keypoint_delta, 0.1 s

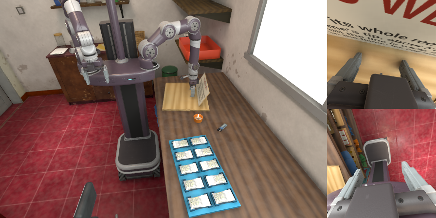R -378 462 866, 0 100 0, -100 0 -10, 94. L 192 765 1199, 0 100 0, -5 0 -100, 93. Base. Camera 785, -3 61 79, 100 4 0

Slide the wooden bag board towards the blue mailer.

R501500500500499500500499500 L534507525500501496498501505 B500500500
